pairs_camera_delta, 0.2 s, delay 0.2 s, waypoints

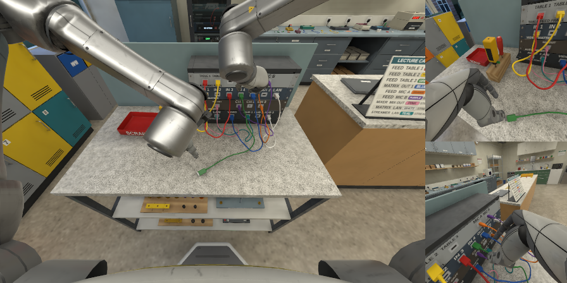R 126 -207 540, -14 6 99, 98 -16 15, 19, tips 14 26 134, 16 76 135, 7 46 78, -11 43 71. L -75 34 493, 34 51 79, 71 41 -58, 19, tips 15 -26 134, 16 -75 135, 7 -47 81, -11 -43 71. Base. Head 0 48. Camera 1412, 0 -67 -74

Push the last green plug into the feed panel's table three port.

R: position x=-15 y=+57 z=-59 rotation rx=-1.0 ry=-19.9 rz=-23.0 grip=-1 thumb thumb_x=+0 thumb_y=+1 thumb_z=+0 index index_x=+0 index_y=+0 index_z=+0 middle middle_x=-1 middle_y=+1 middle_z=+2 ring ring_x=+0 ring_y=+0 ring_z=-1 | L: position x=-12 y=+64 z=+43 rotation rx=+0.1 ry=+1.0 rz=-1.6 grip=-1 thumb thumb_x=+0 thumb_y=+0 thumb_z=+0 index index_x=+0 index_y=+0 index_z=+0 ring ring_x=+0 ring_y=+0 ring_z=-1 | base forward=+0 left=-1 turn_left=+0.0 | head pan=+0.0 tilt=-0.2
